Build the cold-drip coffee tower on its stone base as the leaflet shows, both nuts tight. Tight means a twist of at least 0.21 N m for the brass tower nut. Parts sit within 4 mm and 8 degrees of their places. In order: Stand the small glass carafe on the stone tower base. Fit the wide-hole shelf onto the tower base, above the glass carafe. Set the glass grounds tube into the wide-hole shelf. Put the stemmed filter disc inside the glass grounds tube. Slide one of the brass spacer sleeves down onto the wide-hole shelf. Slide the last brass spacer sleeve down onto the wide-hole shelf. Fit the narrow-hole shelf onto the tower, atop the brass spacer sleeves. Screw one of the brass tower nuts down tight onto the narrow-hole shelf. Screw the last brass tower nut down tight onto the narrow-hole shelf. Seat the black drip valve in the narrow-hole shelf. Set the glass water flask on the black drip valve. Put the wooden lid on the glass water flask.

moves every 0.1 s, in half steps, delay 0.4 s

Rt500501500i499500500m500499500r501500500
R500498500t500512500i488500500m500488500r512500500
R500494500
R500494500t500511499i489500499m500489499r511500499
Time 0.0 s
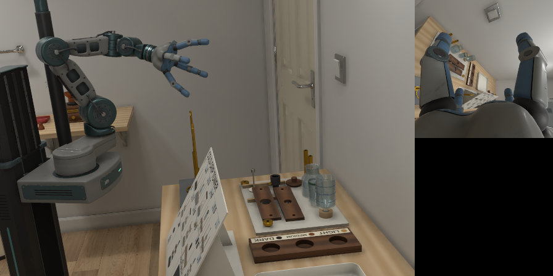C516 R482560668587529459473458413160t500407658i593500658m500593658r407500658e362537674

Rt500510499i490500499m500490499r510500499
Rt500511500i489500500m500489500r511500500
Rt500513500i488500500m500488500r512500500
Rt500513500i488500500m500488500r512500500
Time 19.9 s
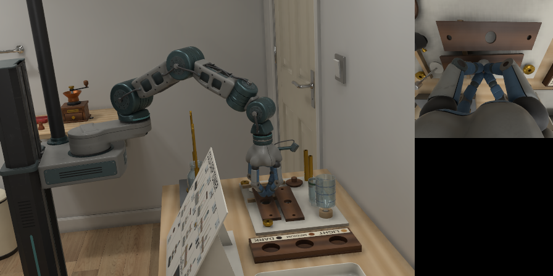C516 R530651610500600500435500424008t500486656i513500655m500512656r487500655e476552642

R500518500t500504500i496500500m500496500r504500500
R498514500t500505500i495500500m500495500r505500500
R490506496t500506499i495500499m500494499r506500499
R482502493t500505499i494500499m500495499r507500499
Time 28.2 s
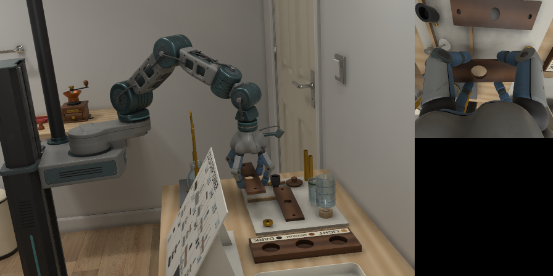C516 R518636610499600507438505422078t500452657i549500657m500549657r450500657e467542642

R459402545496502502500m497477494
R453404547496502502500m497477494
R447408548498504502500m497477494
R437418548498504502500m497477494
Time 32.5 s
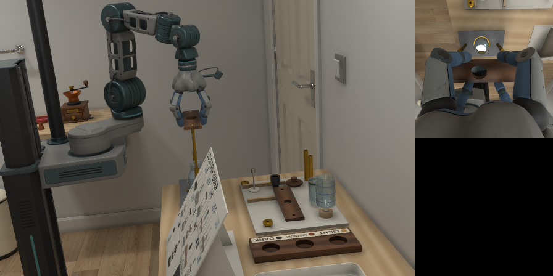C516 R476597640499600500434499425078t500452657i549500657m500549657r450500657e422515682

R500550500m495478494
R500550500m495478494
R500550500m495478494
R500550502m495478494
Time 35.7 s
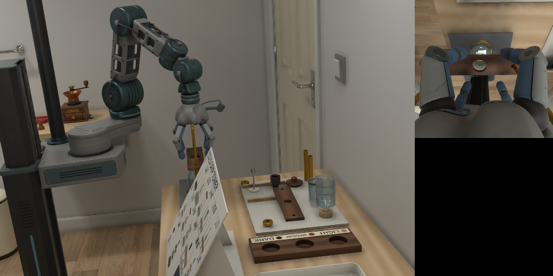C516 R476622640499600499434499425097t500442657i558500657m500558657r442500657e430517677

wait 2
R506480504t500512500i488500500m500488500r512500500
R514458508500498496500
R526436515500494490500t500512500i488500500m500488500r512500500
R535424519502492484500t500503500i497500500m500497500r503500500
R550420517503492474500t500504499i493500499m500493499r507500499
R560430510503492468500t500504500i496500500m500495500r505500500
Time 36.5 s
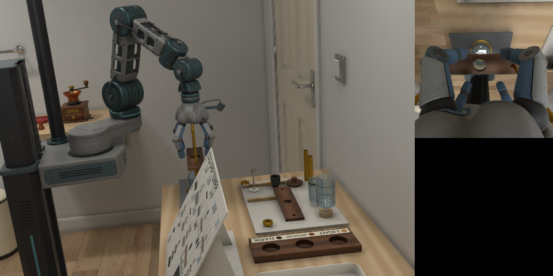C516 R477621640499600500434499425093t500444657i556500657m500556657r444500658e429517677

R568448500503490464500i496500500r505500500
R576468490501490464500t500500501i499500500m500499500r502500500
R585490478501492468500t500506499i490500498m500490498r511500498
R593508469499492470500t500502500i498500500m500499500r501500500
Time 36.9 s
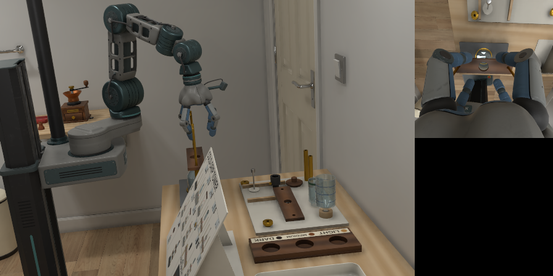C516 R484606644511599500438507422072t500455657i546500657m500546657r454500658e423515682

R597526461499492476500t500505499i493500499m500492499r508500499
R595536457498490484500t500498501i503500501m500503501r496500501
R593542453500490492500m500503501
R591548451500492496500
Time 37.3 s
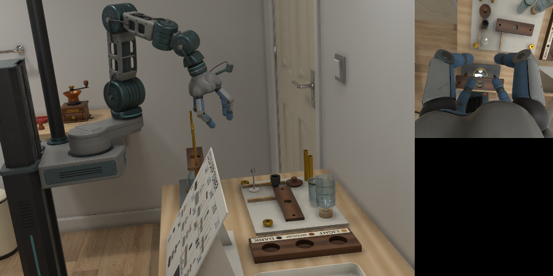C516 R500598642534594502447521418063t500458657i541500657m500541657r460500657e423515680

R589550451502492502500
R587552450502490506500
R588554448502490510500e592564427
R588554446504490510500
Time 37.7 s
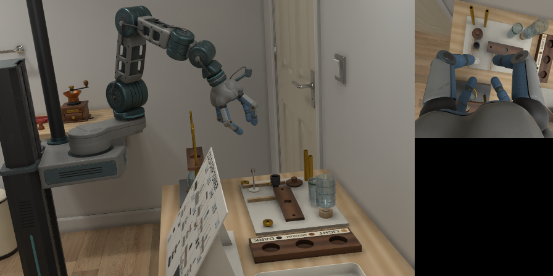C516 R520604634544590504455526415059t500460657i539500657m500538657r462500657e437519667

R586552448504490508500
R586554444502490506500
R586552446500490504500
R584552448498490500500
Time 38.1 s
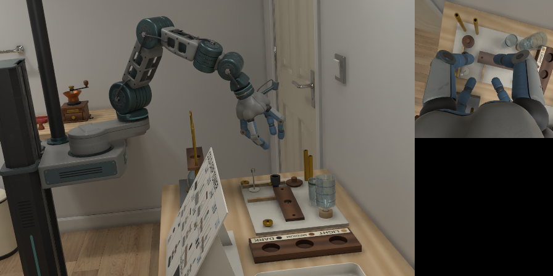C516 R539614624539592508460525412062t500459658i540500657m500540658r460500657e456529652

R571548454500492494500
R555542462504496490500
R533534477
R514528488
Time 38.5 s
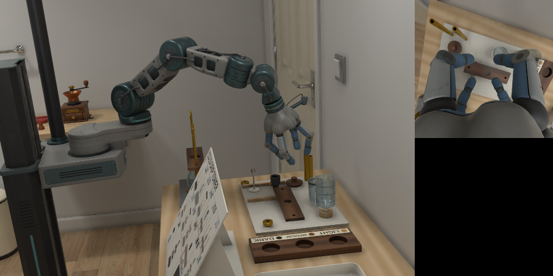C516 R556624613532594513465524410062t500459658i540500657m500540658r460500657e474546635

R504518498502500498500
hold
R500502498
hold
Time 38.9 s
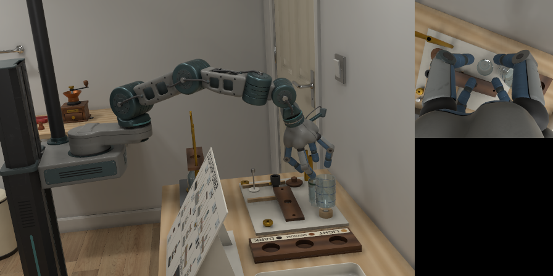C516 R568633605535593515469527409062t500459658i540500657m500540658r460500657e481560623

hold
hold
hold
R498514500
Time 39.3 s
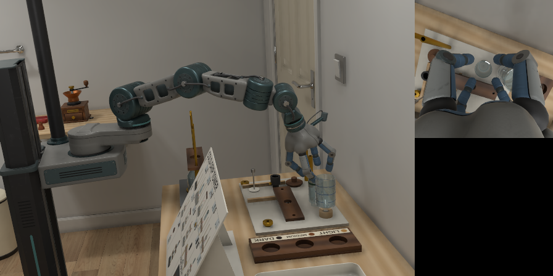C516 R568635605536592516469528409062t500459658i540500657m500540658r460500657e482562621

R498528500
R498542500
R500544500
R498542500
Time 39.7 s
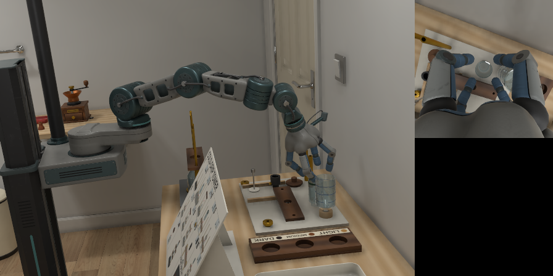C516 R568635605536592516470528409062t500459658i540500657m500540658r460500657e482562622

R500530500
R500516500
hold
R500500500
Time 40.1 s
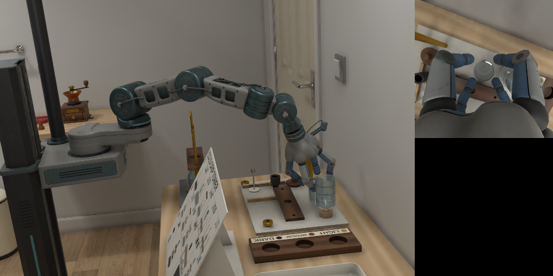C516 R568643605536592516469528409062t500459658i540500657m500540658r460500657e482565622

hold
hold
hold
hold
Rt500506500i496500500m500495500r505500500
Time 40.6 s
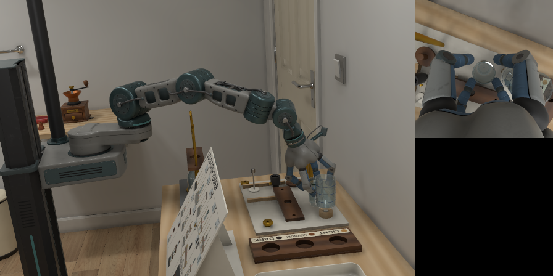C516 R568647605536592516469528409062t500459658i540500657m500540658r460500657e483567622

hold
Rt500506500m500495500r505500500
Rt500506500i496500501m500495500r505500500
Rt500506500i496500501m500495500r505500500
Rt500506500i496500500m500495500r505500500
Rt500501500i494500500m500499500r505500500
Ri494500500r501500500
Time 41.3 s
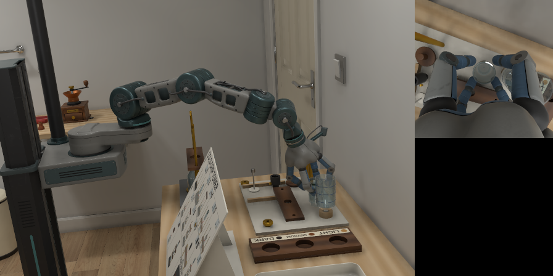C516 R568647605536592516469528409052t500465658i537500657m500536658r464500657e483567622

Rt500503499i498500499m500497499r502500499
Rt500508497i493500497m500490497r509500497
Rt500513496i486500494m500483494r516500494
Rt500514494i481500492m500479491r520500491
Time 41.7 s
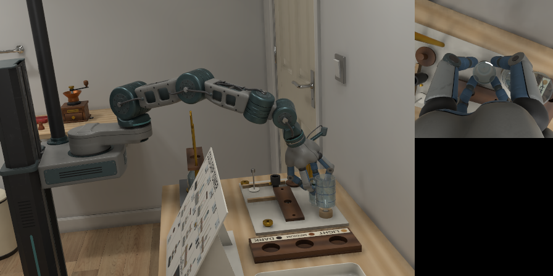C516 R568646605536592516469528409046t500469658i532500658m500533658r468500658e483567622

R500494500r519500492
R500482502
R492470508500502500500i483500493m500480492e492478516
R475464517500506500500
R457458531500510502500
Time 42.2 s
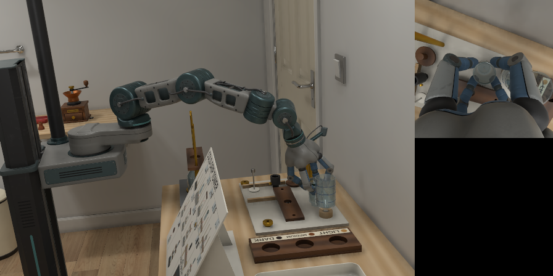C516 R568647605536592516469528409042t500471657i531500657m500532658r470500657e483567622

R439450540500516502500
R427444544500520502500
R421440548500522504500
R421440548500522506500
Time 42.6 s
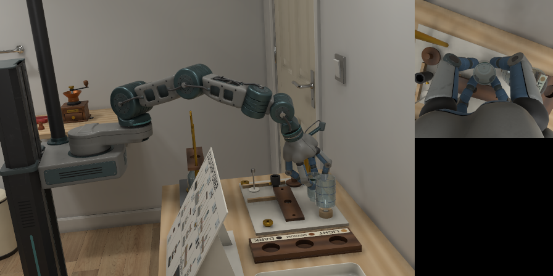C516 R566642607536592515468528410041t500471657i531500657m500532658r470500657e481562625

R421440546500522506500
R421438542500522504500
R419438540500522504500
R419438538500520504500
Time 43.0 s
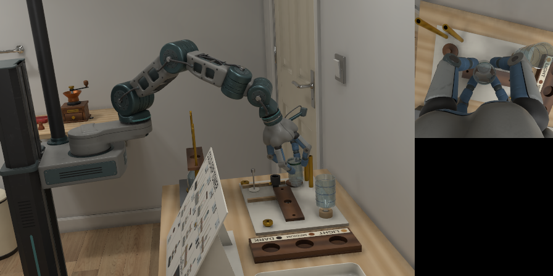C516 R552631616537592511456528415041t500471657i531500657m500532658r470500657e470543640

R417438536500520504500
R417438534500522504500
R415440532500522504500
R413446532500522506500
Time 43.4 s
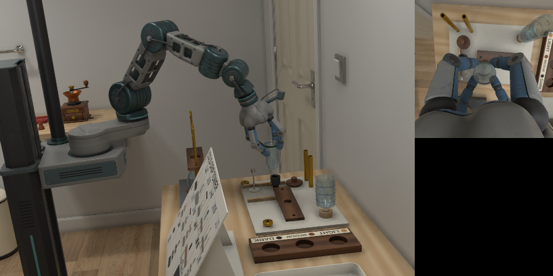C516 R535618624537593505442527423041t500471657i531500657m500532658r470500657e455529655

R409452529500520506500
R405460527500518504500
R403474527500512502500
R401494525
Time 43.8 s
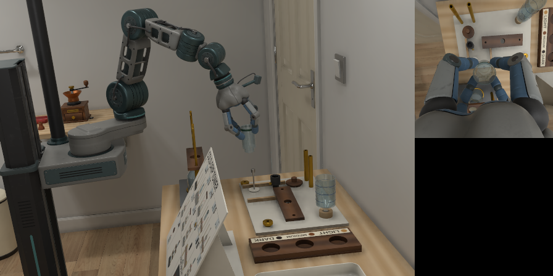C516 R518605632536593499431526432041t500471657i531500657m500532658r470500657e438519668

R401516523
R409532519t500512496i483501493m499480491r519501492
R422544516i483501493m499480491r519501492
R444544510i483501493m499480491r519501492
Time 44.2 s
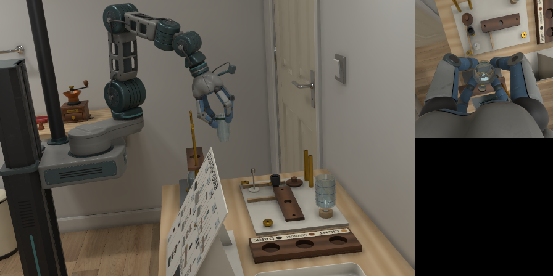C516 R498597638534594494423524441041t500471657i531500657m500532658r470500657e421515682

R470536505i483501493m499480492r519501492
R488522502i483501493m499480492r519501492e498496492
R496510500i483501493m499480492r519501492
Ri483501493m499480492r519501492
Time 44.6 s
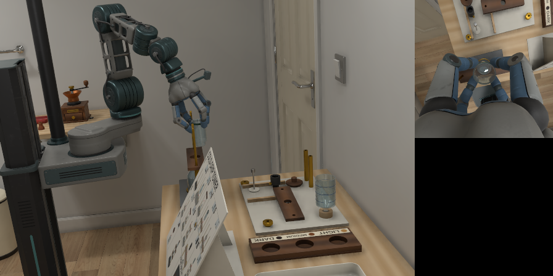C516 R479603642534594494423524441041t500471657i531500657m500532657r470500657e411515693

Ri483501493m499480492r519501492
Ri483501493m499480492r519501492
Ri483501493m498480492r519501492
Ri483501493m498480492r519501492
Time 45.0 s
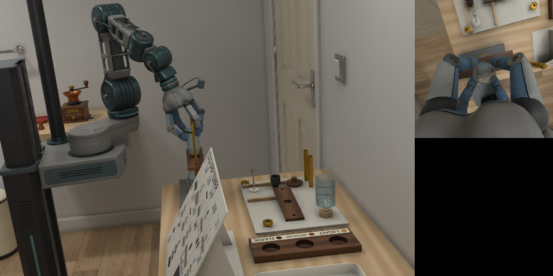C516 R475608643533594494423524441041t500471657i531500657m500532657r470500657e410515693

R500500500i483501493m498480492r519501492
Ri483501494m498480492r519501492
Ri483501494m498480492r519501492
Ri483501493m498480492r519501492
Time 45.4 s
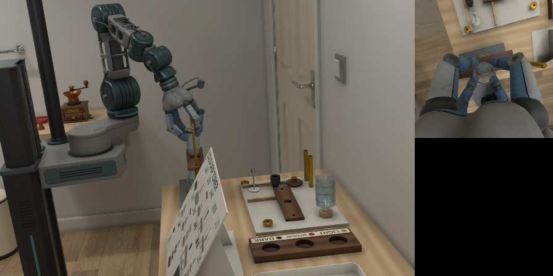C516 R475608643533594494423524441041t500471657i531500657m500532657r470500657e410515693

R500500500i483501493m498480492r519501492
R502508500i483501493m498480492r519501492
R504516502500500498500i483501493m498480492r519501492
R504522502i483501493m498480492r519501492
R500522500i483501493m498480492r519501492
R500520498i483501493m498480492r519501492
R500516500i483501493m498480492r519501492
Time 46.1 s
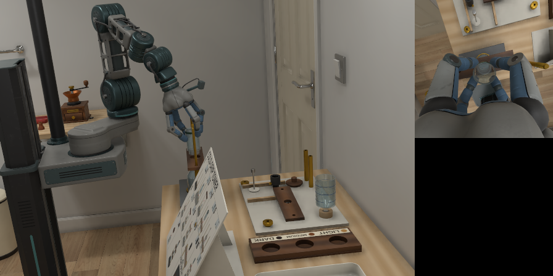C516 R475610643533594494423524441041t500471657i531500657m500532657r470500657e410515692

R500512500i483501493m498480492r519501492
R500508500i483501493m498480492r519501492
R500504500i483501493m498480492r519501492
R500502500i483501493m498480492r519501492
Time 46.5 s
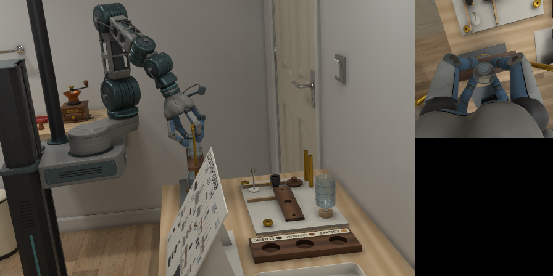C516 R476614643534594494423524441041t500471657i531500657m500532657r470500657e412515690

Ri483501493m498480492r519501492
Ri483501493m498480492r519501492
Ri483501493m498480492r519501492
Ri483501493m498480492r519501492
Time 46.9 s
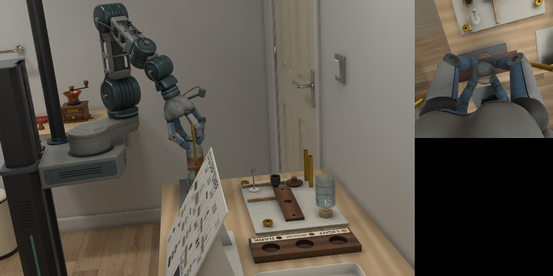C516 R476616643534594494423524441041t500471657i531500657m500532657r470500657e412515689

Ri483501493m498480492r519501492
Ri483501493m498480492r519501492
Ri483501493m498480492r519501492
Rt500506498i491501497m499490496r510501496
R500498500t500499500i501500500m500499500r501500500
Rt500498500i502500500m500502500r498500500
R500496500t500496500i504500500m500504500r496500500
R500492500t500491500i508500500m500508500r491500500
R500484500t500491500i508500500m500508500
R500476500t500494500i505500500m500504500r495500500
R500470500i501500500
R500466498
R500462498
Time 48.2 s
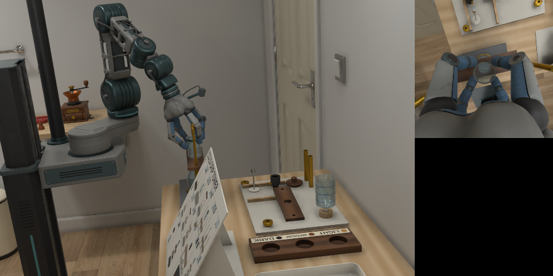C516 R476615643534594494423524441051t500466658i535500657m500536658r466500658e412515690

R500470500
hold
hold
hold
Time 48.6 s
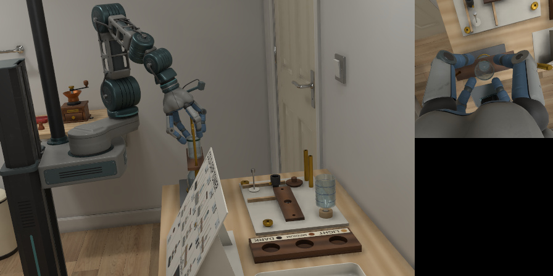C516 R476609643534594494423524441061t500460658i540500657m500540658r461500658e410515693

R500500500
hold
hold
hold
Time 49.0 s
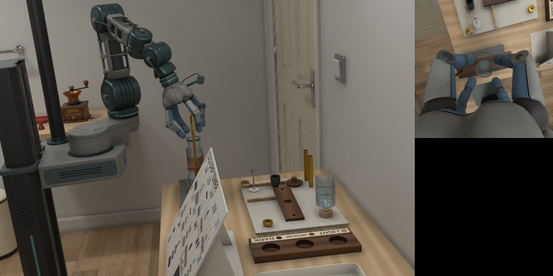C516 R476605643534594494423524441061t500460658i539500657m500540658r461500658e409515694

R516490492t500512500i488500500m500487500r512500500
R534482487
R556486484500500502500t500513500i488500500m500487500r512500500
R572498488500500506500t500503499i495500499m500494499r505500499
R586518496502498510500t500505499i494500498m500493498r507500498
R590536507504496512500t500505500i495500500m500495500r505500500
R578544512504496512500t500504500
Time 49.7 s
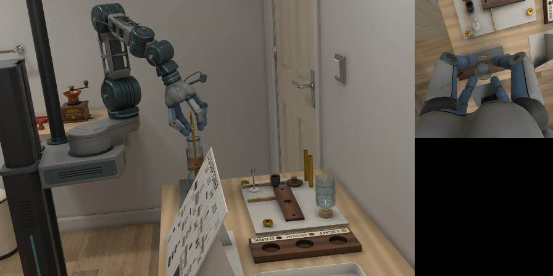C516 R479603642534594494423524441045t500469658i532500658m500532658r468500658e410515692

R564544514502496508500t500503501m500498501r502500501
R562550512500496504500t500503499i496500498m500495498r505500498e563530478
R566560510500496504500t500508497i489500495m500488495r512500495e571534476
R570572508502498510500t500500499i499500500m500499500r500500501e587542468
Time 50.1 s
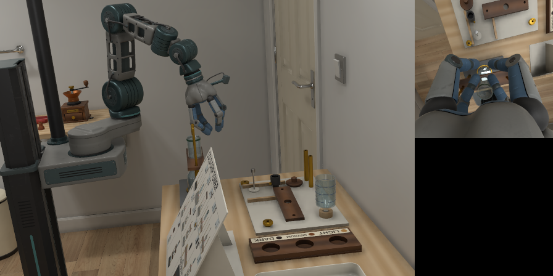C516 R495606641527596496422520441029t500476657i524500656m500524657r476500657e423516681

R572578500502498516500t500498501i502500502m500503502r497500502
R564574500502496516500
R550562499502496514500r497500501
R528546499
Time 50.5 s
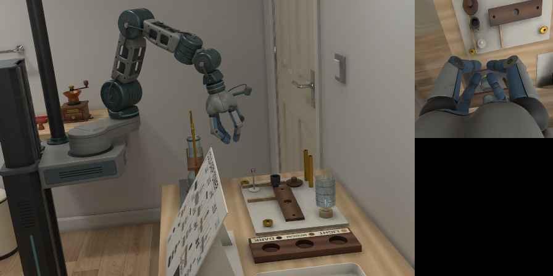C516 R509617643521598498423516439019t500481656i519500656m500518656r481500656e438521675

R512534498500500502500m500501500
R502516500
R500506500
hold
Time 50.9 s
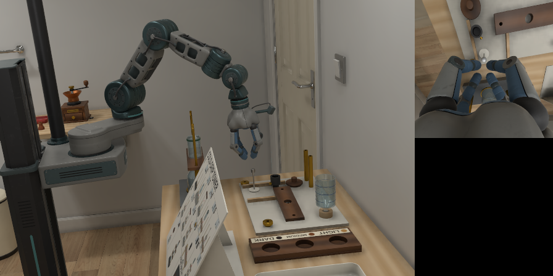C516 R522632644510600499422507437023t500479657i521500657m500521658r479500658e458532668

hold
hold
hold
hold
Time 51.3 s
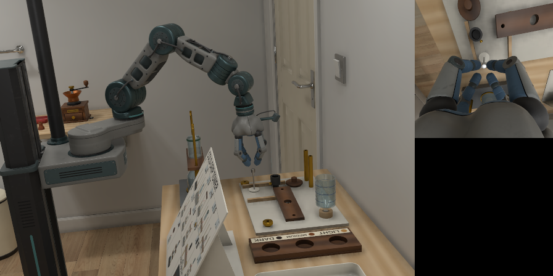C516 R524637643508600499422506437024t500479657i521500657m500522658r479500658e461534667

R500508500
R500518500
R500526500
R500528500
R500526500
R500520500
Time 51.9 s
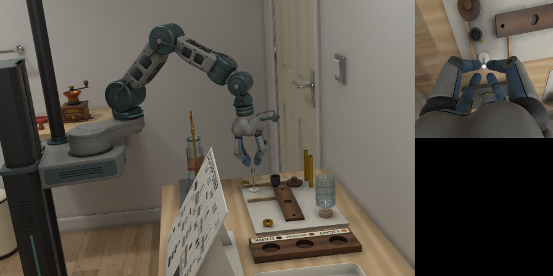C516 R523637643509600499422506437024t500479657i521500657m500522658r479500658e461534667

hold
hold
hold
R500500500
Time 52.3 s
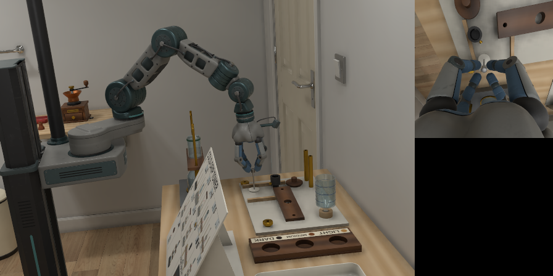C516 R524643643509600499422506437024t500479657i521500657m500522658r479500658e463537666

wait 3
Rt500505500i495500500m500494500r505500500
hold
Rt500505500i495500500r505500500
Rt500505500i495500500m500494500r506500500
Rt500505500i495500500m500494500r505500500
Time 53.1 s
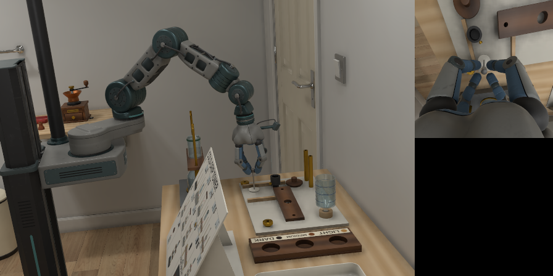C516 R524644643509600499422506437024t500479657i521500657m500522658r479500658e463537666

Rt500505500i495500500m500494500r506500500
Rt500502499i496500498m500496498r504500498
Rt500505496i492500495m500491494r508500495
Rt500508494i487500492m500487491r513500492
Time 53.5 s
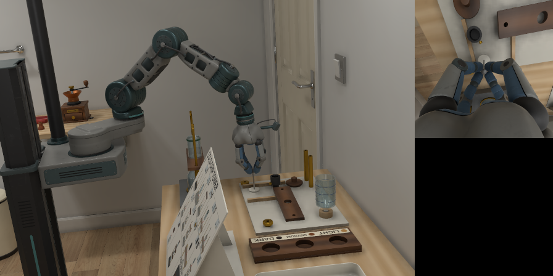C516 R524644643509600499422506437011t500485658i516500658m500515658r485500658e463537666

Rm500487492
R500494500
R500484500t500507497i489500494
R500474500
R498470500
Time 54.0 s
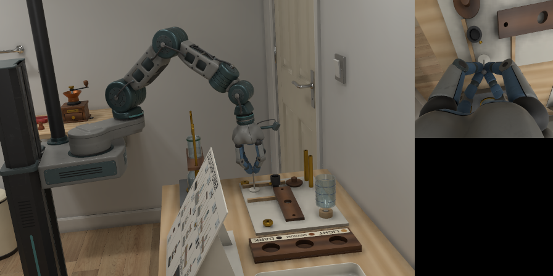C516 R524644643509600499422506437009t500486657i514500657m500514658r486500658e464537666

R500474500
R500486500
hold
hold
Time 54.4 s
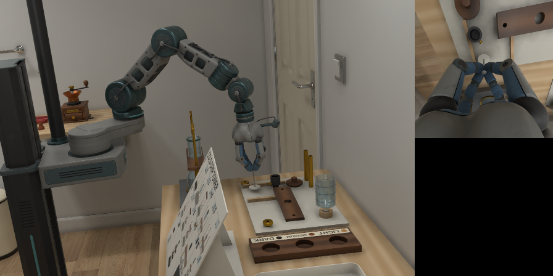C516 R523641643509600499422506437009t500486657i514500657m500514657r486500657e462536666

hold
hold
hold
hold
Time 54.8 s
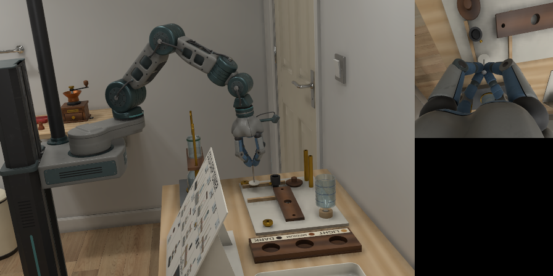C516 R523638643509600499422506437009t500486657i514500657m500514657r486500657e461534667

R492480500
R482458499
R470432499
R460416497
R452408499
R450404499
R450404499500502502500
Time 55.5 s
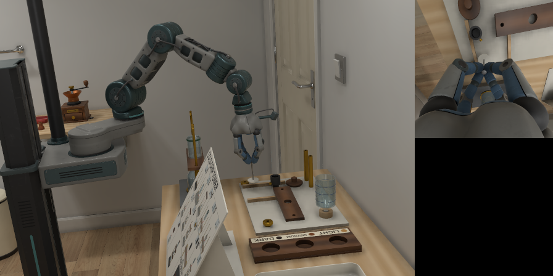C516 R522634643509600499422506437009t500486657i514500657m500514657r486500657e459532667

R448404499
R442408498500504504500
R436412498
R428424498502504504500
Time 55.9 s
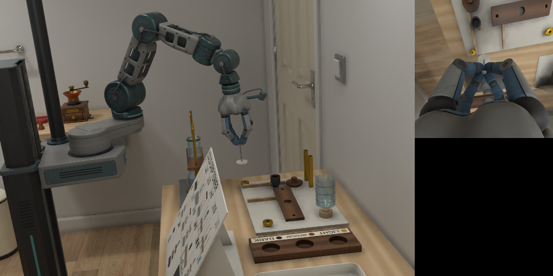C516 R513615643510600499422507437009t500486657i514500657m500514657r486500657e446523672

R420438498502504502500
R410458497500504502500
R408478499500504504500
R424496500
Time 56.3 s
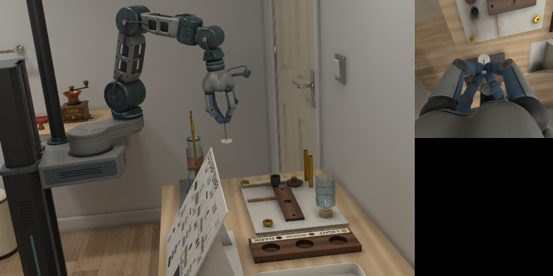C516 R501596643509600498421506439009t500486657i514500657m500514657r486500657e433517677

R448508499
R474516499
R490518500
R500514500
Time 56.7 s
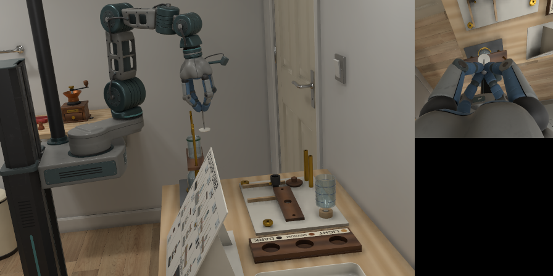C516 R483587643508600498419505441009t500486657i514500657m500514657r486500657e419515684

hold
R500500500
hold
hold
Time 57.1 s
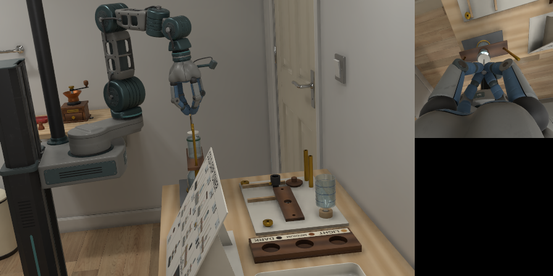C516 R476589642507600499419505442009t500486657i514500657m500514657r486500657e415515687

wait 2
R502502500
R502506500502502500500
R500514500
R500524498500500500500
R500530500
